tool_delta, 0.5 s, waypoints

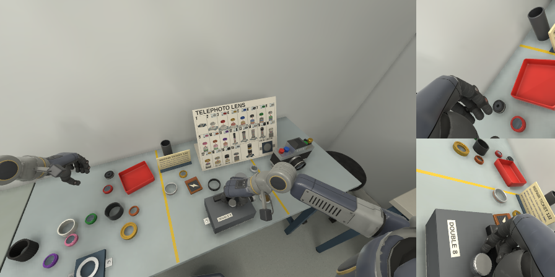R 91 611 271, 0 100 0, -96 0 29, 19, tips 13 23 125, 18 70 125, 7 45 69, -10 42 62, -22 41 56. L -444 509 321, 0 100 1, -6 1 -100, 31, tips 15 -24 124, 21 -69 125, 4 -70 125, -12 -70 122, -28 -72 110. Base. Camera 702, 0 71 71, 100 0 0

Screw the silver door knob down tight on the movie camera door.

R499500501500500500481t493519499i508482497m500500499r500500500l501500499 L500499500500500500501t500501500i500499500m500499500r500500500l500500500 B500500500
